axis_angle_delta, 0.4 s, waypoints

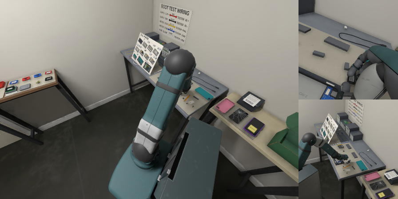R 67 -587 898, 33 -22 -92, -48 -87 4, 7, tips 18 31 105, 18 61 106, 6 43 73. Base. Head -59 50. Camera -21 107 1540, 33 -55 -77, -86 -51 0

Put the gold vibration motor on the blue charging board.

position: -13.2 7.6 -0.2; rotation: 0.48 0.82 -0.32 10.9; gripper: 1.0; thumb: 0.0 -0.2 0.1; index: -0.1 0.4 0.2; middle: 0.0 0.0 0.1
base: 0.0 0.0 0.0
head: 0.1 0.1
